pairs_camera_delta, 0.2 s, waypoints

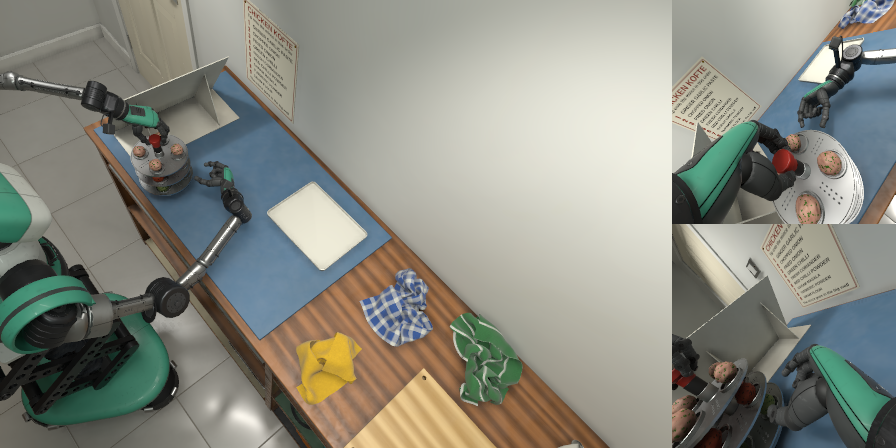R -441 -174 1501, -93 -24 28, 36 -77 52, 30, tips 15 15 125, 15 78 126, 6 44 74, -10 40 66, -21 39 60. L -563 -256 1397, -10 50 86, -94 24 -25, 23, tips 14 -31 124, 24 -69 125, 5 -68 125, -10 -43 56, -22 -42 51. Base. Camera 1354, 13 -51 -85

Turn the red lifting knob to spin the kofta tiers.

R: position x=-1 y=+1 z=-2 rotation rx=+0.1 ry=+0.1 rz=+0.0 grip=+1 thumb thumb_x=+0 thumb_y=+0 thumb_z=+0 index index_x=+0 index_y=+0 index_z=+0 middle middle_x=+0 middle_y=+0 middle_z=+0 ring ring_x=+0 ring_y=+0 ring_z=+0 little little_x=+0 little_y=+0 little_z=+0 | L: position x=+0 y=-3 z=-8 rotation rx=+0.2 ry=+0.3 rz=-0.1 grip=-15 thumb thumb_x=+5 thumb_y=-33 thumb_z=-15 index index_x=-3 index_y=+21 index_z=-7 middle middle_x=+0 middle_y=+15 middle_z=-7 ring ring_x=+0 ring_y=+0 ring_z=+0 little little_x=+0 little_y=+0 little_z=+0 | base forward=+0 left=+0 turn_left=+0.0
